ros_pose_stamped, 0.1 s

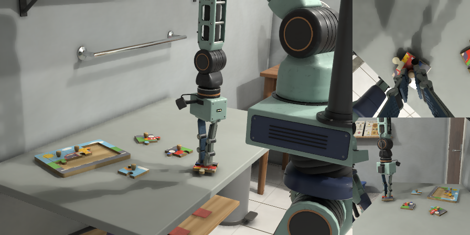R 319 -87 792, 0 0 -100, 91 -41 0, 14. Base. Camera -263 1051 1303, 49 -82 -30, -85 -52 3
pose: {position: {x: 0.3190, y: -0.0867, z: 0.7917}, orientation: {x: 0.841, y: 0.541, z: -0.001, w: 0.000}}
gripper: {position: 0.0137}
base: {forward: 0.0000, left: 0.0000, turn_left: 0.000}

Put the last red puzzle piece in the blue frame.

pose: {position: {x: 0.3191, y: -0.0867, z: 0.8085}, orientation: {x: 0.841, y: 0.541, z: 0.000, w: 0.000}}
gripper: {position: 0.0077}
